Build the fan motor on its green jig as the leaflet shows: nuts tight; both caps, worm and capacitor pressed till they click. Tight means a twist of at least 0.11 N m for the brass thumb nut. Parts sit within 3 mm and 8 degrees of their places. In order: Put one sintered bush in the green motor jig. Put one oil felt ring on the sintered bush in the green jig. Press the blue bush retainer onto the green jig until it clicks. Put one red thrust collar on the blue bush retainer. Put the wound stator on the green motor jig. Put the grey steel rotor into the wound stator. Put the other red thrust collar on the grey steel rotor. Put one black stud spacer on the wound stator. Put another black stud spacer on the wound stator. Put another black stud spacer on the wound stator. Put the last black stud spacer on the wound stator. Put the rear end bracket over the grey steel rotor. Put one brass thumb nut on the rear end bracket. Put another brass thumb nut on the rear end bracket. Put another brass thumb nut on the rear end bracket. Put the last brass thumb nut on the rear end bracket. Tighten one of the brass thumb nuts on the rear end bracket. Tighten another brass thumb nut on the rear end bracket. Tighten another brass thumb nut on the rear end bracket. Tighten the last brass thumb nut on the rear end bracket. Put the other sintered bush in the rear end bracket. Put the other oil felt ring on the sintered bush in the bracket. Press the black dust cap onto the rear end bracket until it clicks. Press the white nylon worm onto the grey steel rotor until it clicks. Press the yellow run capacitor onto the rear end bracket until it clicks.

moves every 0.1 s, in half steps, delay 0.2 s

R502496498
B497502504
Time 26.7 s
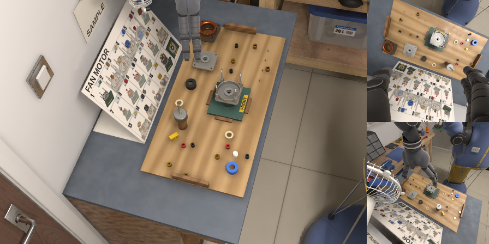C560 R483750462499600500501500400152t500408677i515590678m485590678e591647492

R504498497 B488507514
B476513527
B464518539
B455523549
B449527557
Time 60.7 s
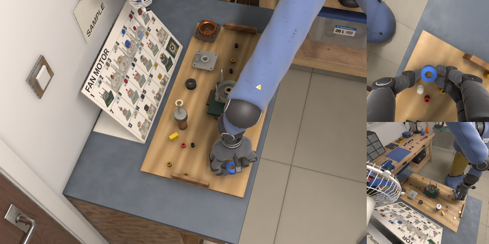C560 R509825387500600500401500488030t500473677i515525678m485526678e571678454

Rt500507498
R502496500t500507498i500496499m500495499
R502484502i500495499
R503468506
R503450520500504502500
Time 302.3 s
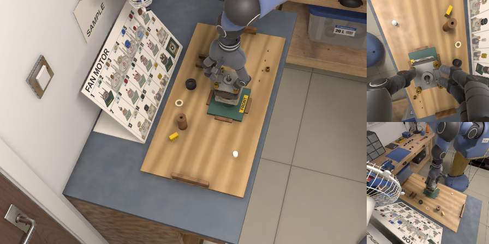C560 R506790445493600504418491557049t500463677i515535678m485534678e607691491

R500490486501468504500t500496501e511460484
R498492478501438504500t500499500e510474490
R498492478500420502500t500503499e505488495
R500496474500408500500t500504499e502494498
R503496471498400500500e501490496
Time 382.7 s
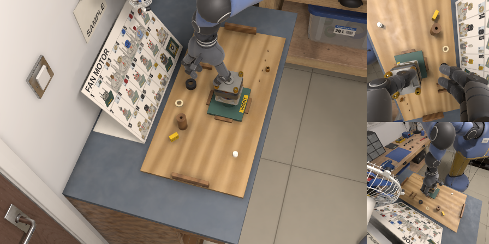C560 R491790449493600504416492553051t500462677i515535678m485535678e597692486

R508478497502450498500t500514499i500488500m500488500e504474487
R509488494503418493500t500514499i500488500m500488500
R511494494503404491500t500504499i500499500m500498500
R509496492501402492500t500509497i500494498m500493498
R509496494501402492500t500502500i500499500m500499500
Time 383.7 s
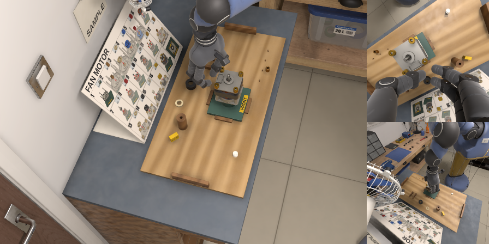C560 R494787447501600501434501425006t500487672i515515675m485515676e598676476

R509496492493402495500t500500501i500499500m500499500
R511498494493402495500t500496502i500502501m500502501
R509496492491402495500
R509496492489402498500
R509496492487402498500
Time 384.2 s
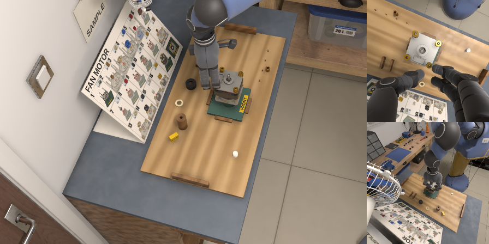C560 R496787444507600497528495404017t500480676i515519678m485519678e596666467

R509496492487402498500
R509496492486402498500
R507500493488416500500
R508510497492454501500
R506518499
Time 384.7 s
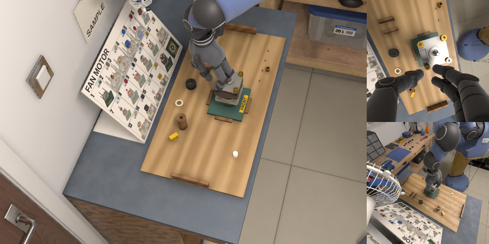C560 R497787443512599494587487452017t500480676i515519678m485519678e594658457

R504522501
R502520500
R502516498
R502508498
R504502497
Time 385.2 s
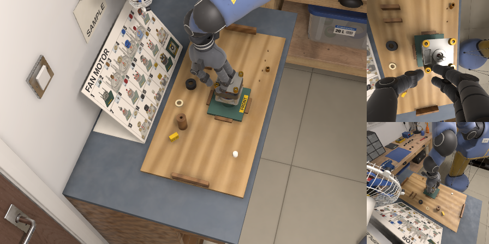C560 R497793443512599494589487457017t500480676i515519678m485519678e593660459

hold
hold
hold
R502498500
R502500500t500504500i500497500m500496500
Ri500496500
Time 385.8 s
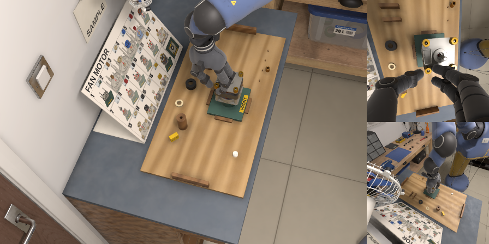C560 R497794443512599494589487457017t500480676i515519678m485519678e593661459

Rt500505500i500496500m500495500
Rt500505500i500496500m500495500
Rt500504500i500501500m500495500
Rt500499500i500501500m500495500
Rm500495500
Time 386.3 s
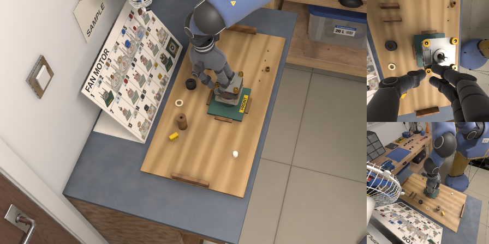C560 R497794443512599494589487457007t500485677i515516678m485512678e592661459

Rt500502500i500499500m500500499
Rt500511496i500493497m500495497
Rt500519492i500486495m500490495
R504498499500504500500t500520490i500485494m500488495
R504498499500526500500t500520489i500483493m500490495
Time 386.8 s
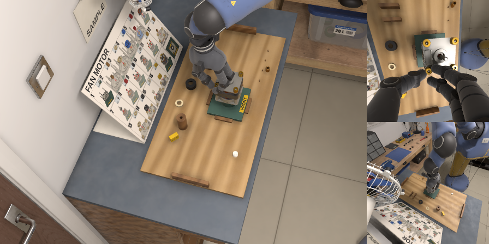C560 R497794443512599494589487457001t500487676i515516678m485505675e592661459

R504498501500550500500t500520490i500482493e504530534
R505498503500562500500m500494497
R505498503500566500500i500482493
R505498503500566500500
R504498501500562500500
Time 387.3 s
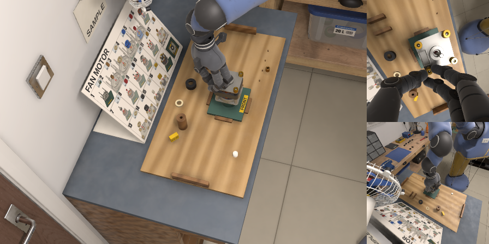C560 R497794444508599489564487424000t500489675i515516677m485500673e596667468

R504498499500540500500
hold
hold
Rt500514493i500486495m500495498
Rt500505498i500495498m500498499
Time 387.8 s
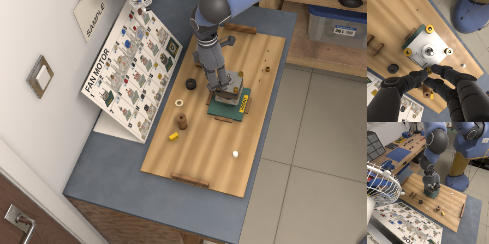C560 R497794444505599487540487409000t500489675i515516677m485500673e599672474

Rt500499500i500501500m500501500
Rt500498500i500502500m500502500
Rt500497500i500503500m500504500
Rt500497500i500504500m500505500
Rt500494500i500505500m500512502
Rt500493500m500513503
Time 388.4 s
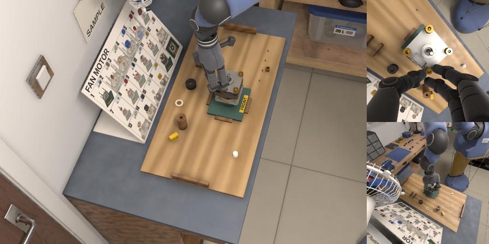C560 R497794444505599487540487409005t500485676i515520678m485504673e599672475

Rt500496501i500501501m500511504
Ri500498501m500507503
Ri500496500
hold
R504498499m500501500
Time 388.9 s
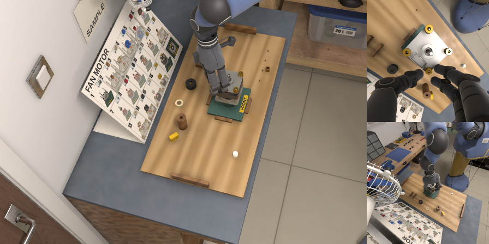C560 R497794444505599487540486409018t500479677i515521678m485518678e599672475

Ri500498500m500501500
Ri500498500
R502496498500494500500
R503494495500460500500
R503492493500424500500
R505492491500406500500i500501500
R507494491500410500500
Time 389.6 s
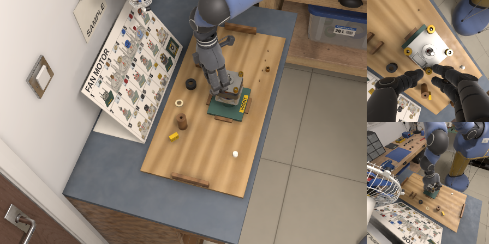C560 R497794444508599489563486424017t500479677i515518678m485519678e596668468

R505496495500444502500
R504498499500480502500t500504500i500495500m500496500
Rt500505500m500495500
R502498502500500500500t500505500i500495500m500495500
Rt500505500i500499500m500495500
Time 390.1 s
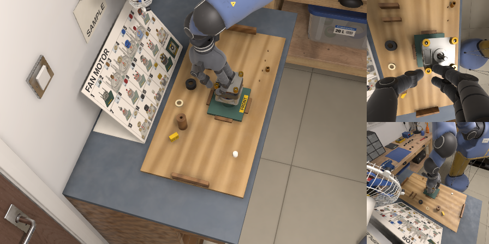C560 R498794443512599494589487457014t500481677i515517678m485517678e592661459

Rt500500499m500495500
Rt500499499m500495500
Rm500495500
Rt500504499i500496498m500498499
Rt500510497i500491497m500495497
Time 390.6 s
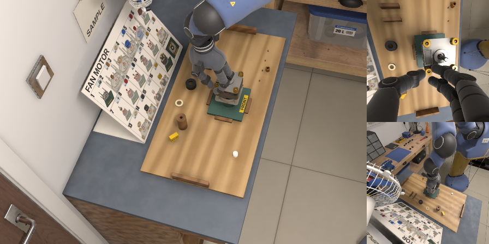C560 R497794443512599494589487457008t500483676i515516679m485510678e592661459

Rt500511496i500490496m500495497
R504496497500504500500
R502498500500526500500
R502498502500550500500t500510496i500489496m500498499
R502498502500564500500t500512495i500487495m500497498
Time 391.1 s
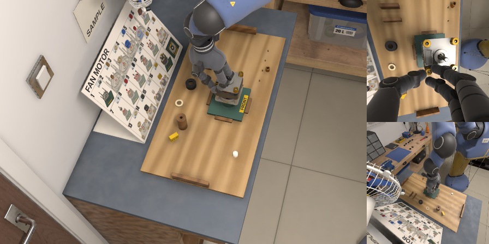C560 R497794443512599493586487451001t500486676i515515678m485504675e593662460

R502498502500566500500t500514494i500486495m500495498
R502498502500566500500t500515493i500484494m500495498
R502498502500560500500t500517492i500482493m500494497
R502498500500538500500t500518491i500480492m500493497
Rt500514493i500485494m500495497
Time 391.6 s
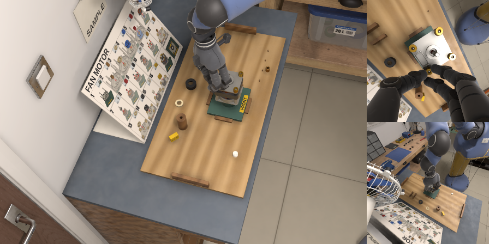C560 R497794444506599488550486414000t500488675i515515678m485501674e598672474

R504498497500504500500t500505498i500495498m500499499
Rt500499500i500501500m500502500
Rt500498500i500502500m500503501
Rt500497500i500503500m500504501
Rt500496500i500504500m500505501
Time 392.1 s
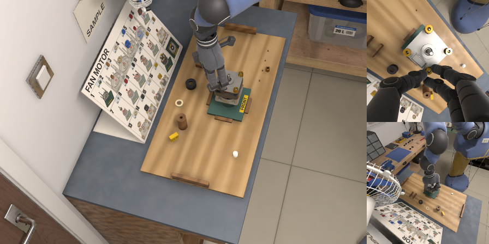C560 R497794444505599487539486409001t500486676i515517678m485502674e598673475

Rt500494500i500505500m500512502
Rt500493501i500505500m500513503
Rt500496501i500504500m500511503
Rt500499501i500501500m500507502
Rt500501500i500497500
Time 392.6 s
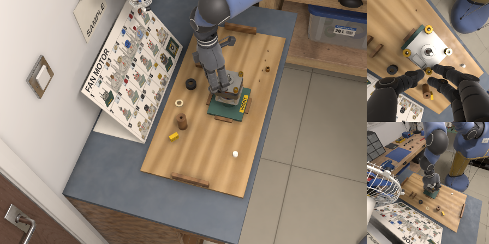C560 R497794444505599487539486409017t500479676i515522678m485514676e599673475

Rt500501500
hold
hold
hold
R503494495500460502500e479474463
R503492493500420502500
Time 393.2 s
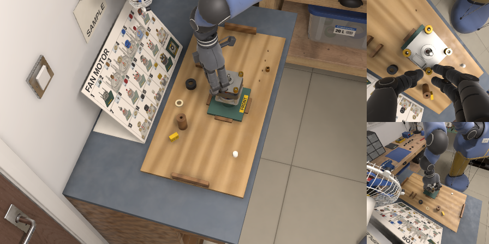C560 R497794444505599487539486409018t500479676i515520678m485519678e599673475

R504492489502404500500
R505494491500410500500
R505496495500442500500
Rt500504500i500496500m500497500
R504498501t500505500i500495500m500496500
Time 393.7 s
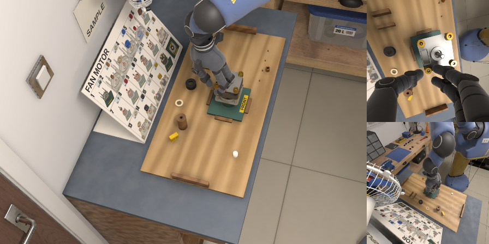C560 R497794443512599494588486454018t500479676i515520678m485519678e592661458

Rt500505500i500495500m500496500
Rt500505500i500495500m500496500
Rt500500501i500500499m500496500
Rt500499500m500496501
Ri500500499m500496500
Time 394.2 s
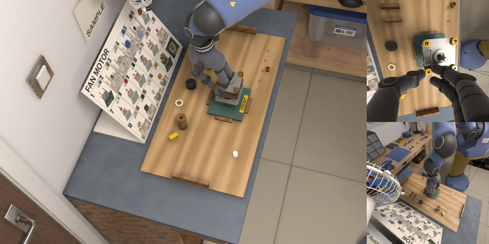C560 R497794443512599494589487457008t500484677i515516679m485514678e592660458

Rm500495500
Rt500505498i500498499m500497498
Rt500511496i500494498m500495497
R502498500500504500500t500512496i500492498m500495497
R502498502500526500500t500510496
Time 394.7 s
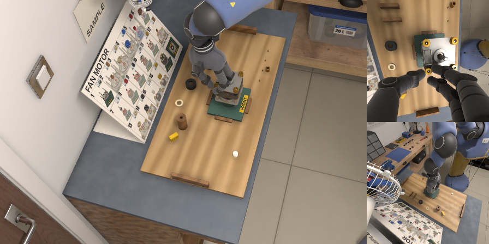C560 R497794443512599494589487457005t500484676i515516677m485508677e592660458

R502500502500550500500t500510496i500490497m500496499
R503500504500562502500t500512494i500488495m500495498
R503500504500566502500t500514493i500486494m500495497
R504500501500566500500t500516492i500484493m500494497
R502498500500560500500t500517492i500484493m500494497
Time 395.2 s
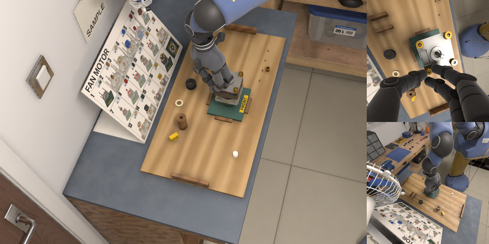C560 R497794444509599490569487428000t500488675i515516677m485502674e596668468

R504498499500538500500t500518491i500483493m500493497
R504498497500516500500
Ri500482493
hold
Rt500514494i500487495m500496498
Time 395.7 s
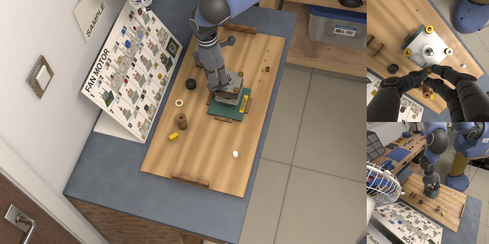C560 R497794444505599488539487409000t500488675i515515677m485500673e598673474

Rt500505498i500495498m500499499
Rt500499500i500501500m500501500
Rt500498500i500502500m500502500
Rt500497500i500503500m500503500
R504498499t500496500i500504500m500505500
Rt500495500i500505500m500513502
Rt500494501i500503501m500513504
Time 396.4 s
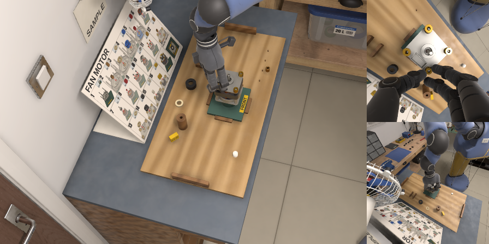C560 R497794444505599488539487409003t500485676i515518677m485503673e598673474

Rt500497501i500499501m500511504
Rm500507503
Rm500504501
hold
hold
